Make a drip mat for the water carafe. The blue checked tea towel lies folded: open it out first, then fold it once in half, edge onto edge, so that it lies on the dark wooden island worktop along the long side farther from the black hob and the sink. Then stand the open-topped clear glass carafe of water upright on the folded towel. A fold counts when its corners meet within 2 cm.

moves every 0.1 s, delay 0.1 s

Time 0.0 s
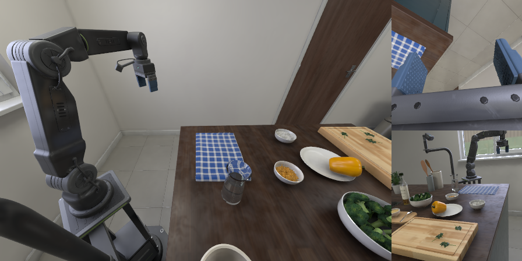C537 R442558409500600500426500568094

hold
R508504500502501499500
R521510500505503499500
R535515497508505498500
R543517493511507496500
R547517488512508494500
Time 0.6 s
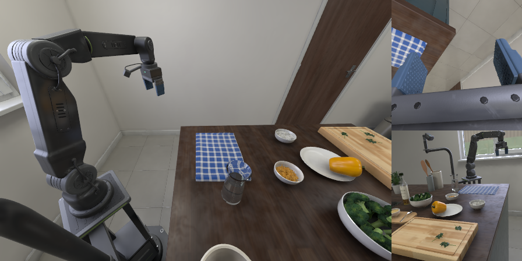C537 R455564408503599511431494572094

R548517485512508493500
R548516481511507493500
R548515478510507492500
R546514474510508491500
R544513471510508491500
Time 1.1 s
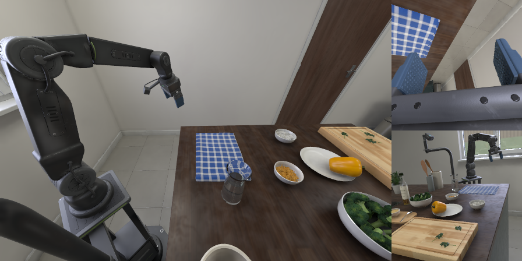C537 R480572398519594529440487579094

R542512468509508490500
R540511465508508489500
R537510462507509489500
R534509459507509489500
R531508457506509488500
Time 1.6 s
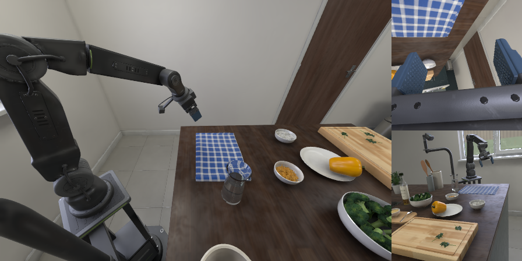C537 R500578379540583538450485585094

R529507455505509487500
R526507453504509487500
R524507452503509487500
R522506451503509487500
R519505449502509486500
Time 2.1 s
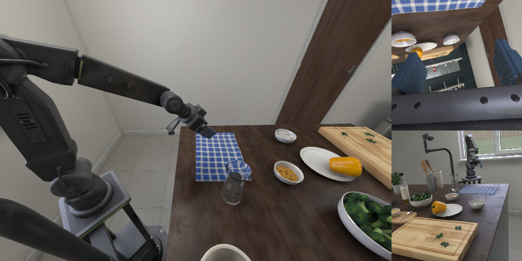C537 R514581355564568536461488591094

R515505447501510486500
R512504446501510486500
R510503447500510487500
R508504448499510487500
R507504453498510488500
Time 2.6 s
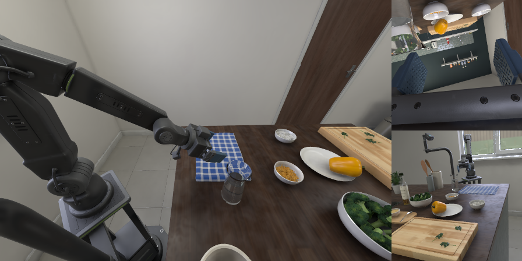C537 R521584325585547522477495597094

R505504460498508490500
R504504469498507492500
R503504476498505494500
R502502484499504496500
hold
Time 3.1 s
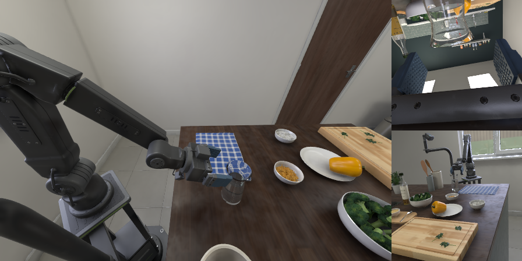C537 R522585312592537512487500599094

hold
hold
R509505501
R518511501
R524514502
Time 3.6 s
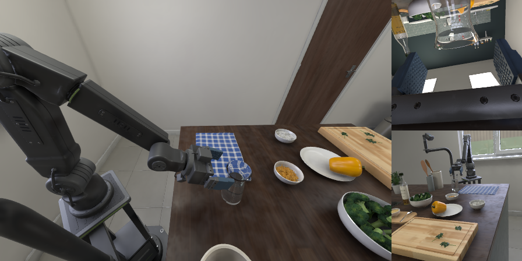C537 R526587312592538512487500599094

R526514503
R525512503
R521510502
R515507501
R511504501
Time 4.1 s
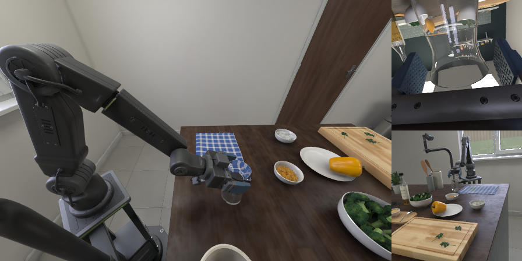C537 R538593314592538512487500599094

R506502501
hold
hold
R500500500500500500461
hold
hold
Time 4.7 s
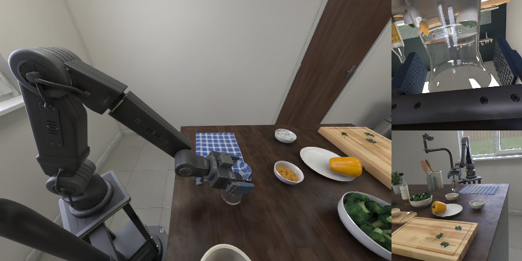C537 R539594314592537512487500599088

hold
hold
hold
hold
hold
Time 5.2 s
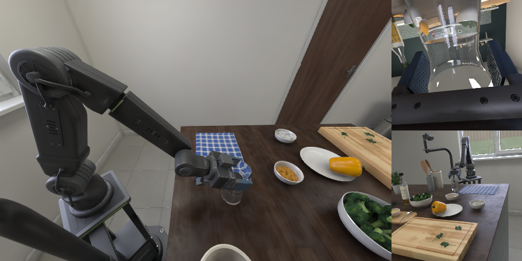C537 R539594314592537512487500599077

R500491500
R502481503
R509471512500498499500
R516471522500496499500
R524481530500494499500
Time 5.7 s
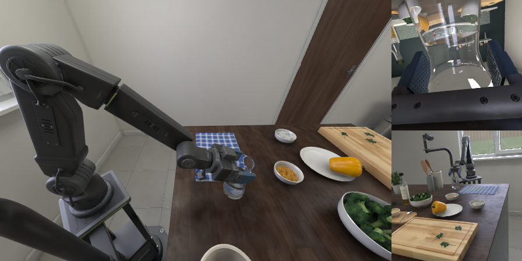C537 R543584320591538516483500599077

R529492537500493499500
R531499539500493499500
R531498540500494499500
R532499539500494500500
R533499538500495500500
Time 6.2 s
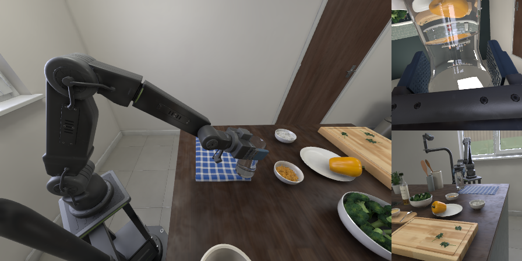C537 R558583339589537525473500596077

R535500535500496500500
R536501533500496500500
R538502530500497500500
R540503529500497499500
R542503527
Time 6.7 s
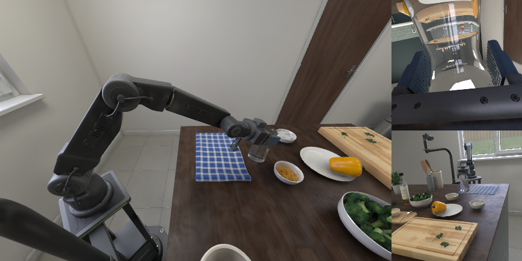C537 R578585356587537531467500594077

R542504524500499500500
R540503522500499500500
R536505519
R527510514500499499500
R518515509
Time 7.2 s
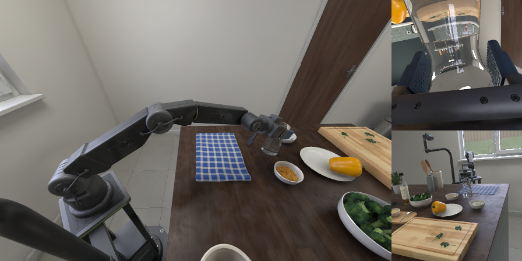C537 R597589367587538533465500594077

R510514504
R504511501
R500505499
hold
hold
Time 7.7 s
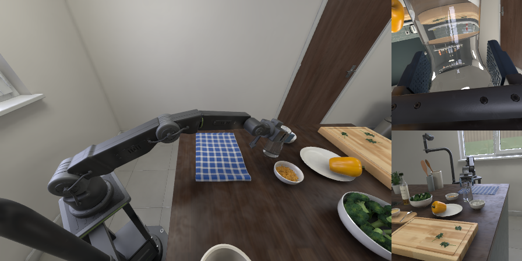C537 R599594368587537533465500594077

hold
R500501500
R500502500500500500518
hold
hold
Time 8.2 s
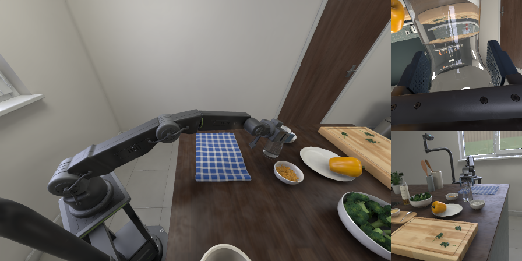C537 R599594368587537533465500594077

hold
hold
hold
hold
hold
hold
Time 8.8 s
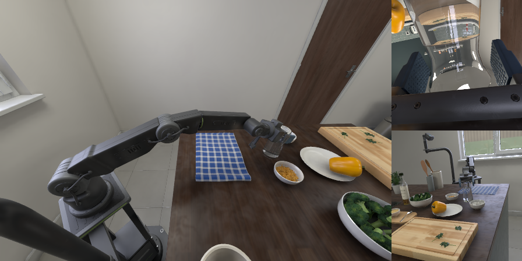C537 R599594368587537533465500594094

hold
R499499500
R492496497
R483493494
R475488490
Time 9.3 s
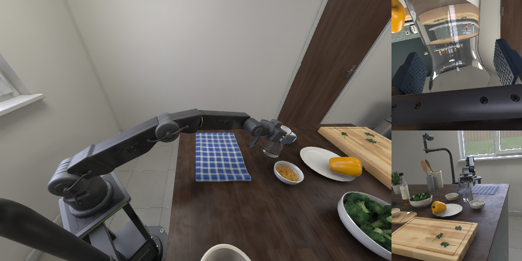C537 R597593367587537533465500594094

R469487488
R466485488
R466488490498499501500
R472500498489495505500
R477514507479489509500
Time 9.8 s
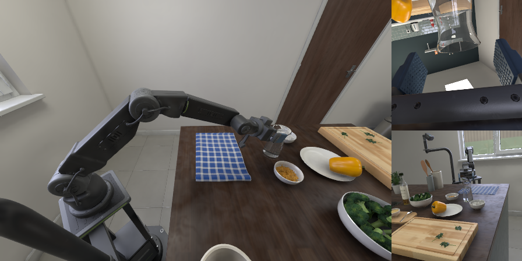C537 R581587362586538533464502593094

R478523512473485512500
R475523513471482513500
R472522511472480513500
R470521509473478513500
R468521508475477513500
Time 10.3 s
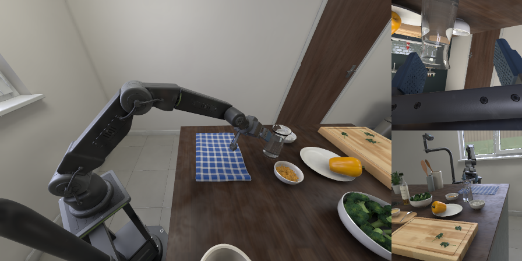C537 R567598367565570529435532569094

R466519506476476513500
R465518504478475514500
R464516503479473515500
R463515501481472515500
R462513500482472515500
